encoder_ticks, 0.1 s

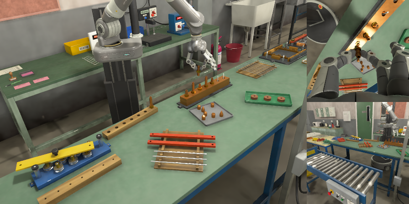R joints -46 40 38 110 -51 46 25, 184 515 200, 2 6 -100, 33 94 7, 9, tips 0 -17 174, 30 97 176, 0 15 177, -30 99 175. Torso joints 932. Base. Camera 1590 191 801, -87 2 -50, 7 99 -9
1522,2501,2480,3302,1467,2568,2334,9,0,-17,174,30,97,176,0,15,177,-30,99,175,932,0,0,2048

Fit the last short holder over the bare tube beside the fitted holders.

1452,2549,2466,3212,1456,2609,2343,0,0,7,163,30,98,176,0,-21,157,-30,99,175,932,0,0,2048
